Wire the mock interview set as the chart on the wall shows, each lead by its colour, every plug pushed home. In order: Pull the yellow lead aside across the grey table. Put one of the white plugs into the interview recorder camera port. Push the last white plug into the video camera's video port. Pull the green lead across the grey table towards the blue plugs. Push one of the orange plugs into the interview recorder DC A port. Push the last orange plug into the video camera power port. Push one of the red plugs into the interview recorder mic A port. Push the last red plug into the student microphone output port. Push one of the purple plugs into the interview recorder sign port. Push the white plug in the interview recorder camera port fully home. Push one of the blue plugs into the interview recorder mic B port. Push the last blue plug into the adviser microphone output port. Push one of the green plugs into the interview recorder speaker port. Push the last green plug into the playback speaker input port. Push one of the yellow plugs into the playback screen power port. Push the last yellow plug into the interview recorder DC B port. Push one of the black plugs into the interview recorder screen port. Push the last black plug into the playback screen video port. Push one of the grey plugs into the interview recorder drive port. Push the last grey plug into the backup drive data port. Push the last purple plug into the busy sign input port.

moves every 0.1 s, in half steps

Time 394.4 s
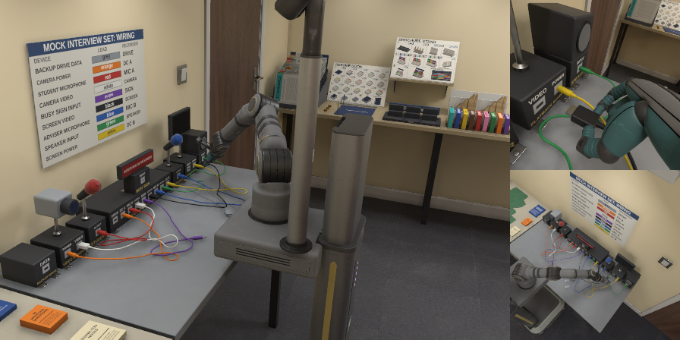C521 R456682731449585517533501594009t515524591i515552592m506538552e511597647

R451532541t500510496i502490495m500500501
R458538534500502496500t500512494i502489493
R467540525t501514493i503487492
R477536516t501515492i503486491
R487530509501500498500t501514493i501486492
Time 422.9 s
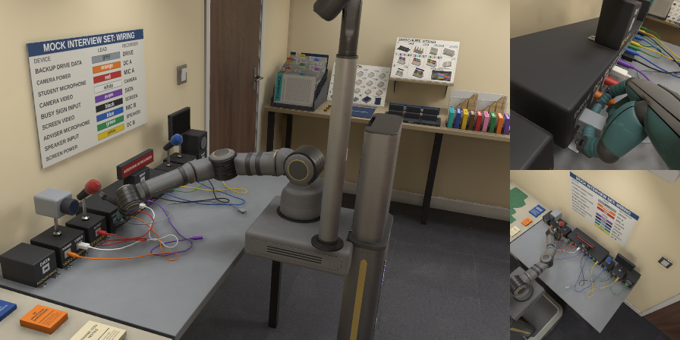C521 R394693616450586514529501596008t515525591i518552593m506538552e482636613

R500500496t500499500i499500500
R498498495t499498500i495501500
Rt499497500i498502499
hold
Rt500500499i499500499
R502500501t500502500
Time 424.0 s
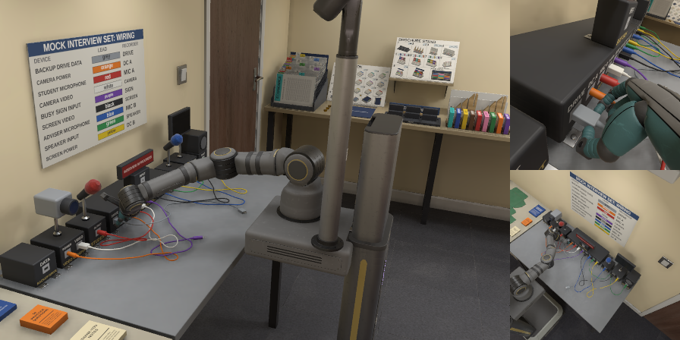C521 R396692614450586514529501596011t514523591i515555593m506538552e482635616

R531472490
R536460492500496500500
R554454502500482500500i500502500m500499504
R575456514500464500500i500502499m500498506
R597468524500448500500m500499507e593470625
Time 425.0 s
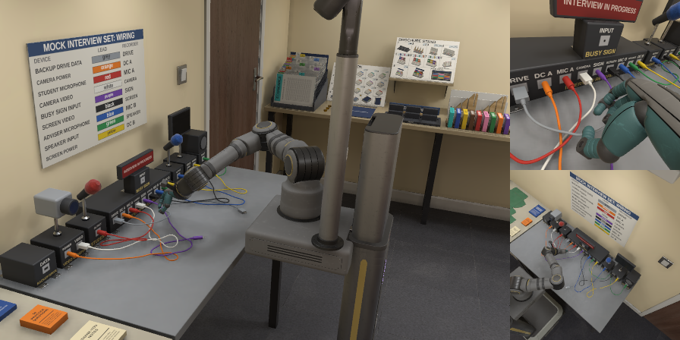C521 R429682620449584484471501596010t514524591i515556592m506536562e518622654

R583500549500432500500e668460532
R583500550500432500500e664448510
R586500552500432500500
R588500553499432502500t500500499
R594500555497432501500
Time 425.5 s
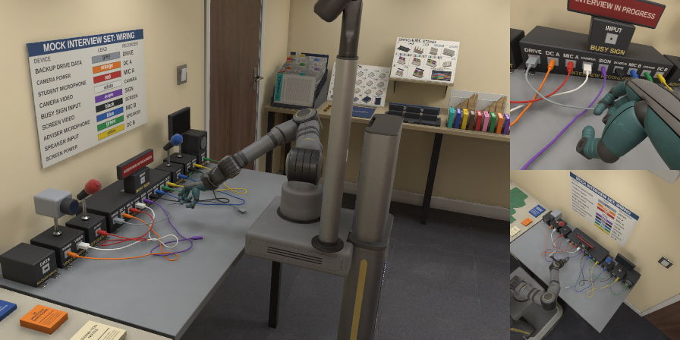C521 R449682630464585461427500568010t514524591i515556592m506536562e553609655

R592500559497434501500
R590496563499434502500
R588494564499434502500
R585496565499432502500
R581498563500432500500
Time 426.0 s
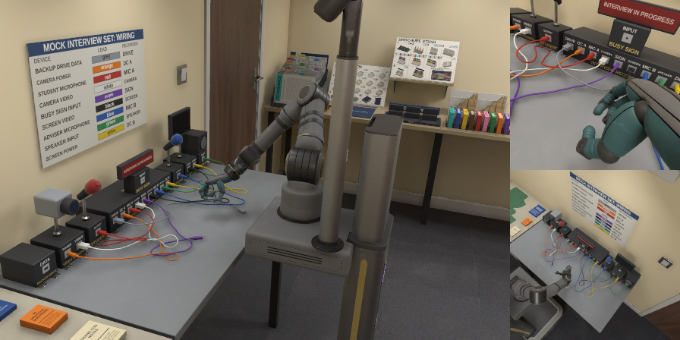C521 R470682642486584447403499524010t514524590i515556592m506536562e551587644

R575502562498432499500
R569502562499432497500
R560504562499432497500
R549506562501434498500
R534508561501438498500
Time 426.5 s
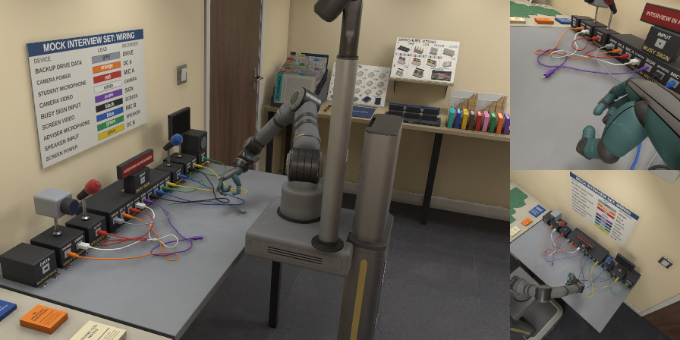C521 R486683656514584447404499473010t514524590i515556592m506536562e545593650

R520510557501444498500
R512512551501452498500
R506514545501462498500
R503520537501476498500
R502522529
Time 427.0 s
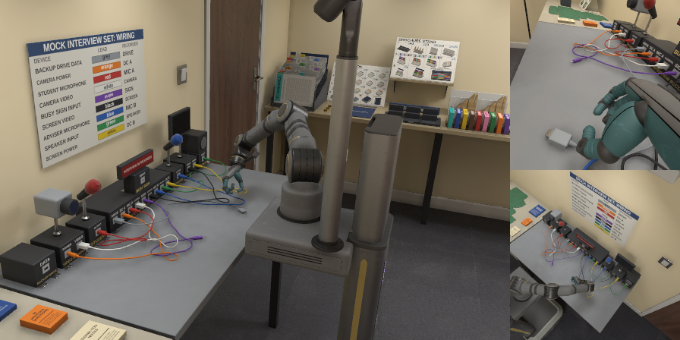C521 R490686667532584455419500442010t514524590i515556592m506536562e536606655

R501516518
hold
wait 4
R498500499
hold
hold
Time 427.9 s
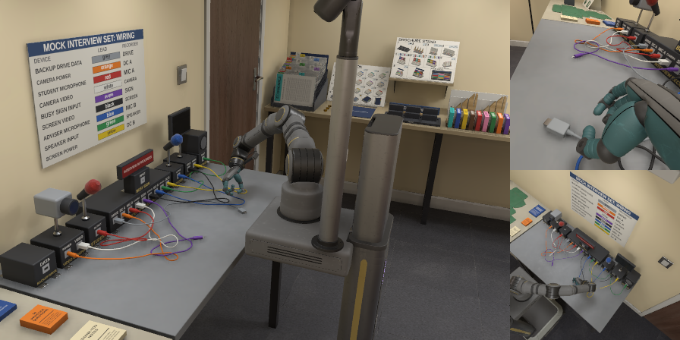C521 R490688670532584456420500441010t514524590i515556592m506536562e535609656

hold
R509506484t500496500i500503500
R520514470t499494500i499505500
R529528460
R528542462
R519550471
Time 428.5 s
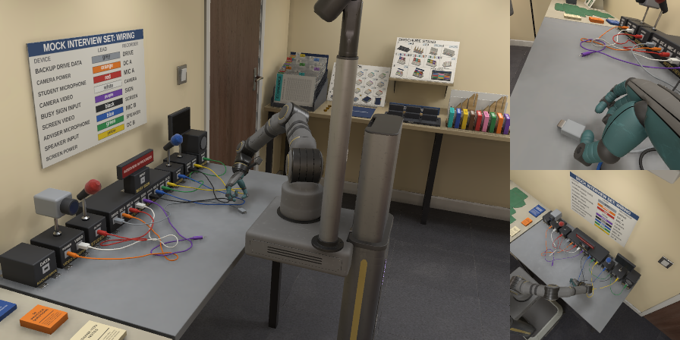C521 R494692664532584456419500441018t513518590i514560592m506536562e538606655

R512550483500498500500
R505540494
R502530496
R501518498
hold
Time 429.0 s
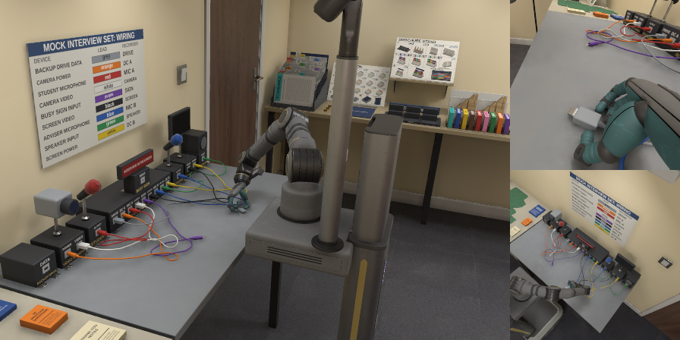C521 R496701661533584456420500440018t513518590i514561592m506536562e538611656

Rm499500501
hold
Rt501500501m499501501
Rm500501501
Rt500502500i500497500
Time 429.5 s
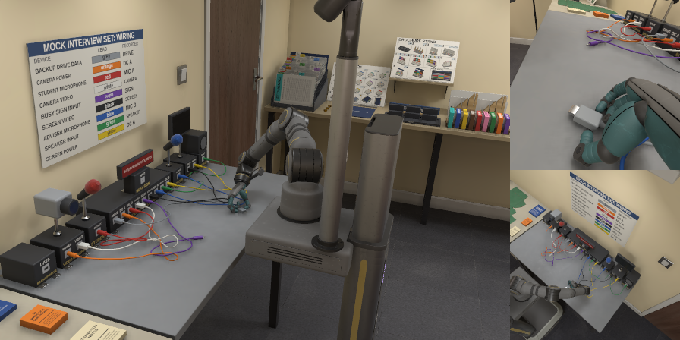C521 R496701661533584456420500440018t514518591i514561591m505537562e538611656

Rt500505500i500495500
R499500502
Ri501495500
R498500499i501495500
Rt500502500i501495500
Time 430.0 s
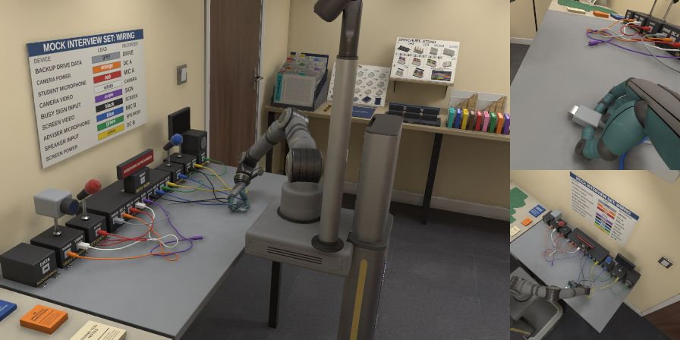C521 R496701661533584456420500440011t515522591i515554592m505537563e538611656

Rt500502500i500495500
Rt500502499i500497499
Rt500509496i501491495m500500497
Rt501515493i503487491
Rt501511495i502489494
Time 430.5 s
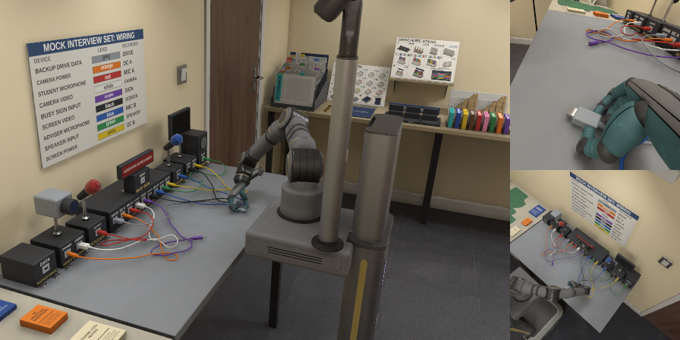C521 R496701661533584456420500440008t515524590i515552592m505537560e538611656

Rt500507497i501493496m500500497
Rt500506497
Rm500500497
Rm500500497
R498498499
R498494499
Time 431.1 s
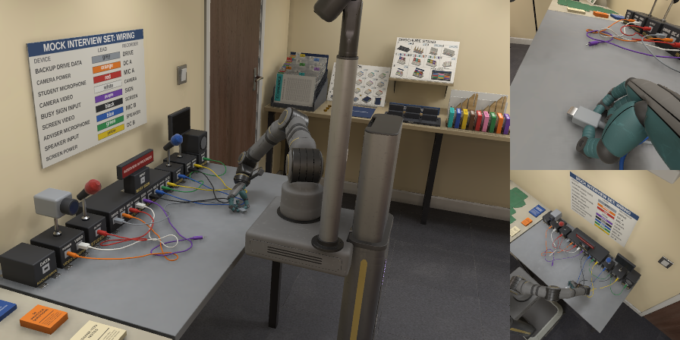C521 R496701661533584456420500440008t515524590i515552592m505537556e538611656

R493480497500502500500m500500498
R484462491500506500500
R461450476500518500500
R436446462500532500500m500501499
R413448450500548500500
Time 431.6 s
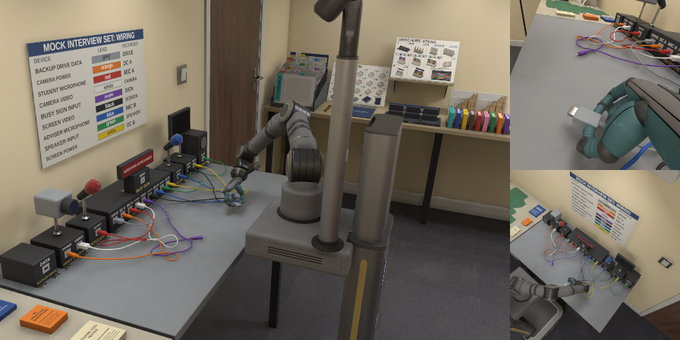C521 R491694659530584454416500445008t515524590i515553592m505537554e538603654

R398452445500558500500t500506497i502492496
R390458446499564502500t500508496i502490494
R389466450499566502500t500510495i502488493
R392472458499566502500t501512494i503487492
R396478462499566502500t501514493i503485491
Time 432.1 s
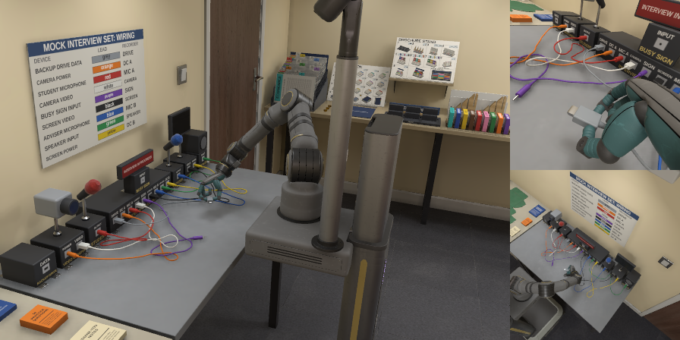C521 R465684646504584446400500493008t515524590i517552591m505538553e539593649

R400484468499566502500t501515492i502484490
R405488472500566500500t502515492
R410490475502566501500t503517491i501482489
R414492477502566501500
R422496478502566501500
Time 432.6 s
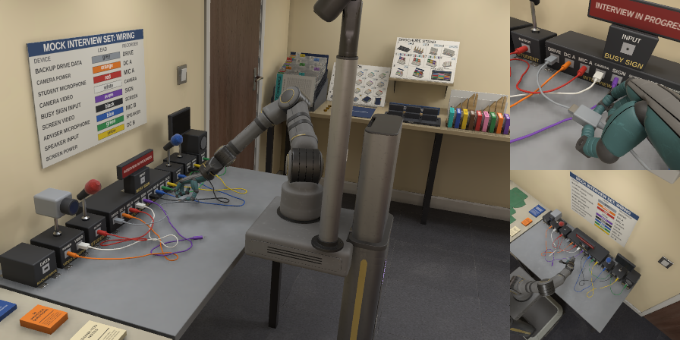C521 R443682639477584451410500543008t516524591i515552591m505538553e537592649

R426496480500566500500e492572538
R435498479500566500500e476576533
R440496482501568503500
R450498480501568503500
R457498478501566503500
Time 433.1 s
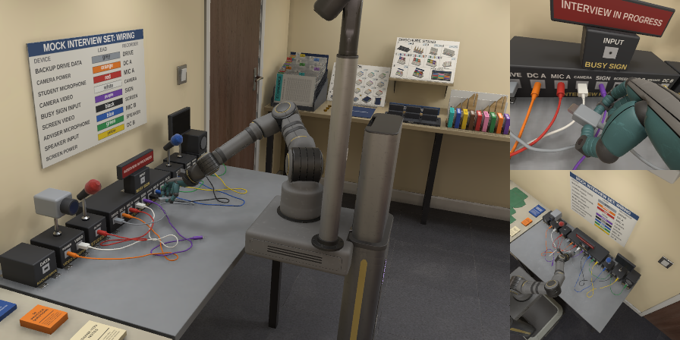C521 R429681636458584466438500579008t516524591i515552591m505538553e530607654

R469498477502566501500
R478500475502566501500e414528477
R489498471500566500500e416528471
R495498467500566500500e415528464
R503496464500564500500e420526459
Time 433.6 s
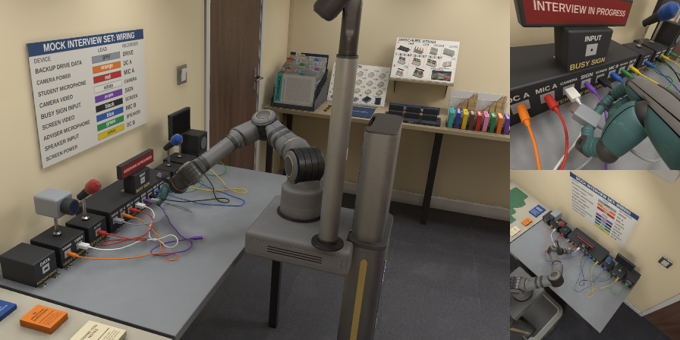C521 R423681630446584494489501599008t516524591i515551591m505538553e512613649

R508496462503560499500e424524455
R513498462501552498500e437524459
R512498464501546498500t500518490i504483490
R503496469500534500500
R495496472500524500500t499514493i503486493m500500499
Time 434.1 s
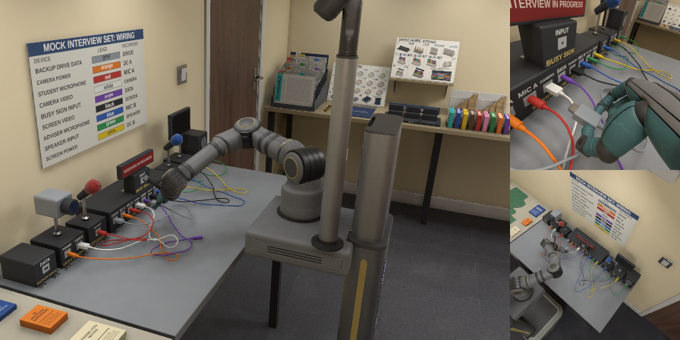C521 R425680623448584515528500596008t516524591i515551591m505538553e498617640

R493498481500512500500t498509495i502490495
Rt499508496i502491496
Rt499508496
hold
hold
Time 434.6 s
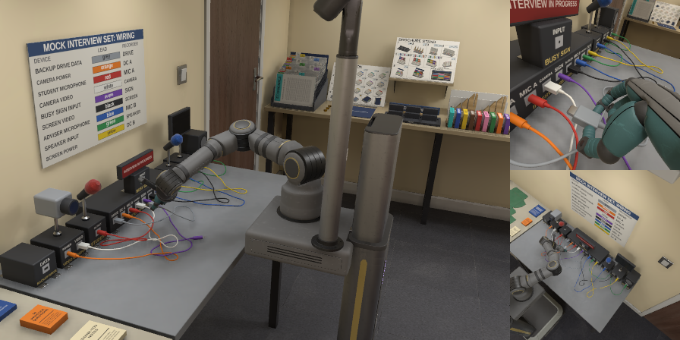C521 R424680620449584518534500594008t514524591i516552592m505538552e496618638

hold
hold
hold
hold
B500502500
B500510500
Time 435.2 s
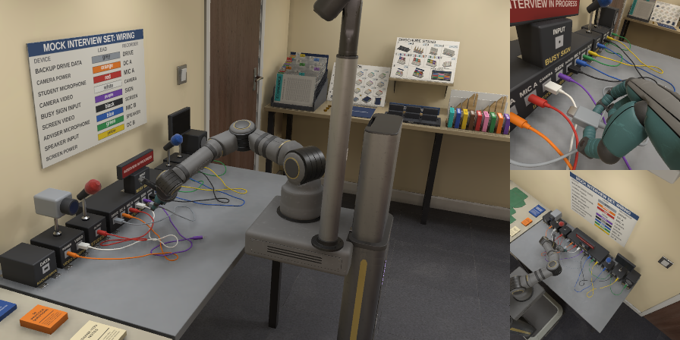C521 R424680620449584518533500594008t514524591i516552592m505538552e496618637

B500521501
B500532501
B500541501
B500550501
B500558501
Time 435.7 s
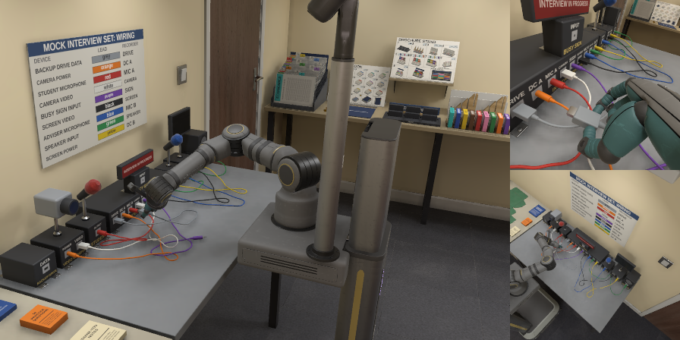C521 R418680604449584518533500594008t514524591i516552592m505538552e489618621

B500564502
B500568502
B500571502
B500571501
Rt502508497 B499569501
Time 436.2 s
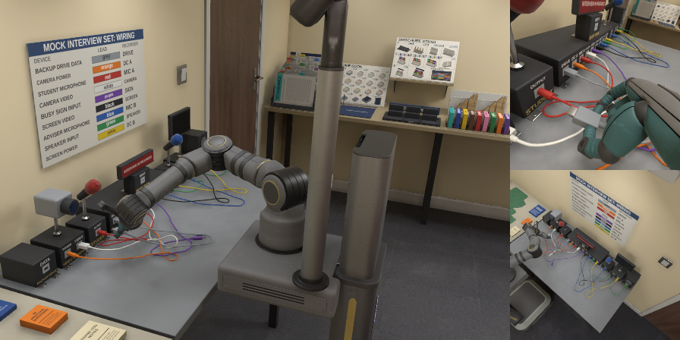C521 R407680573449584518533500595008t514524591i516552592m505538552e477618588

B499566502
B500561502
B500554501
B500546501
B500537501
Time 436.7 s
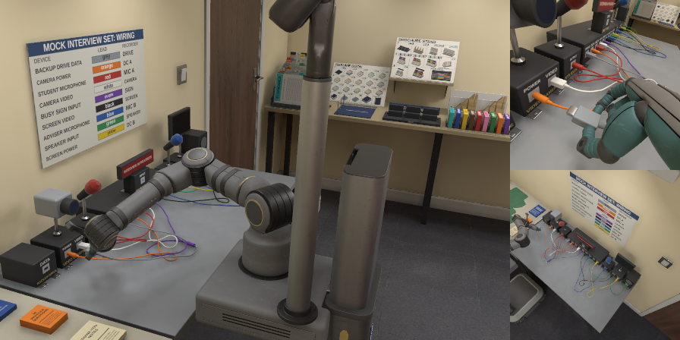C521 R396680543449584518532500595008t514524591i516552592m505538552e467618559

B500526501
B500514500
hold
hold
hold
